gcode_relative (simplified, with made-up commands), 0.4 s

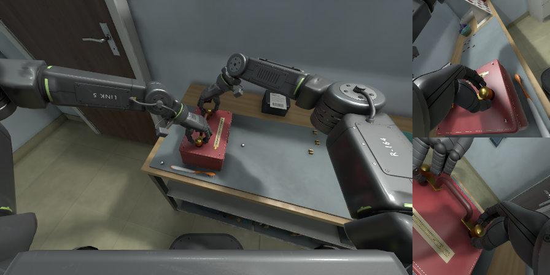R 589 -12 897, 0 0 -100, 3 100 0, 29, tips 13 19 104, 20 60 106, 5 60 105, -8 34 54, -18 33 48. L 436 26 897, 0 0 -100, -10 99 0, 28, tips 12 -19 104, 20 -60 106, 6 -60 105, -8 -34 54, -18 -33 47. Base. Head 0 52. Camera 130 0 1308, 61 0 -79, 0 -100 0

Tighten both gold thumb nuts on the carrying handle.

T1 G91 G1 X0.0 Y0.0 Z0.0 A0.0 B0.0 C0.0 S19.1
T1 M100 (thumb) 0.0 4.3 0.0
T1 M100 (index) 0.0 -5.9 0.0
T1 M100 (middle) 0.0 -4.9 0.0
T2 G91 G1 X-0.8 Y-0.9 Z-0.7 A0.0 B0.0 C0.0 S17.6
T2 M100 (thumb) -0.2 -5.1 0.0
T2 M100 (index) 0.1 5.9 0.0
T2 M100 (middle) 0.2 5.4 0.2
T2 M100 (little) -0.5 0.2 3.3
